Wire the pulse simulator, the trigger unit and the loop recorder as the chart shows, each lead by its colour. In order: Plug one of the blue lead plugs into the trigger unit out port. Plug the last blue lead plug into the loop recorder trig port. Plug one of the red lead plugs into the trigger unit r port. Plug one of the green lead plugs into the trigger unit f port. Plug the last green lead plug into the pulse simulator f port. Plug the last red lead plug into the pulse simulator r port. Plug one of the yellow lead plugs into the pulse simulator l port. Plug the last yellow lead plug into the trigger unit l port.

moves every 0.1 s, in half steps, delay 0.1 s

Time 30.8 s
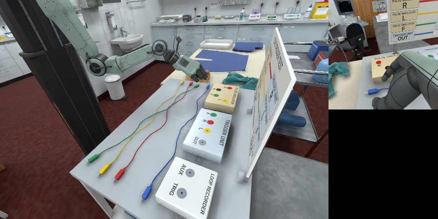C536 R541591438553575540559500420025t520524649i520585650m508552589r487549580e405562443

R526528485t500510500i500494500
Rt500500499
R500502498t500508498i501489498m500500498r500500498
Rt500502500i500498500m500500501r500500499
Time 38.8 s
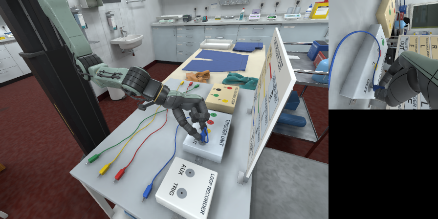C536 R521589335543565438581502558002t522541649i522569650m508554575r486552567e412553409

Rt501519493i503481492
R500504498t502523491i504477490
R500508498t502526490i505474489
R500512498t502527490i505473488
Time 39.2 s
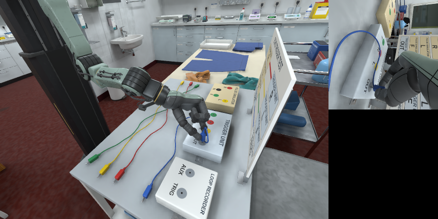C536 R521589335543565437581502558000t522542648i522568650m508554575r486552567e412553409

R498516498
R498518498
R498520498
R497524496
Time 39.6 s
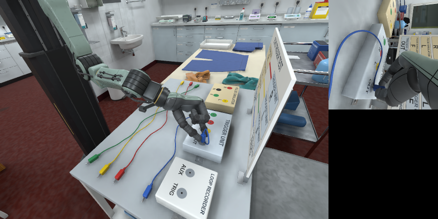C536 R521591335543565437581502558000t522542648i522569650m508554575r486552567e412553409

R497528496
R498532496
hold
R498524498502500504500t501526490
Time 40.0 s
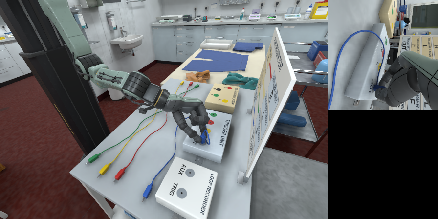C536 R521592335544564437581502558000t521542648i522569650m508554575r486552567e411553409

hold
hold
R500508498
R500496500
R500494500
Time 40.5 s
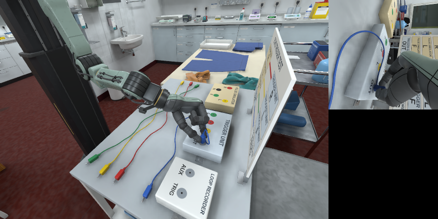C536 R521592335543566438581502558000t521542649i522569650m508554575r486552567e411553409

hold
hold
R500500500t500520493i503479492
R500504500t500507498i501493498
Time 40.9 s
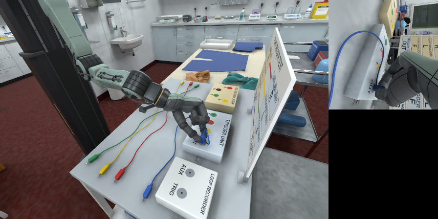C536 R521592335543566438581502558000t522542649i523569650m508554575r486552567e412553409

Rt500499500i499500500
Ri499500500
Ri500501500
Rt500500499
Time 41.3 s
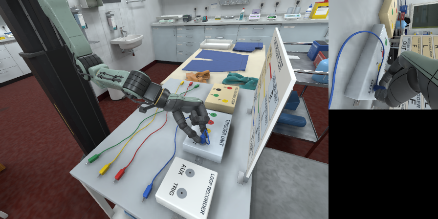C536 R521592335542566438581503558004t521540649i522570651m508554575r486552567e412553409

Rt500498499i500503499
Rt500493500i499507499m500498503r500498504
Rt499494500i498508499m500499505r500499506
R500498500t499497500i499504500m500499509r500499506
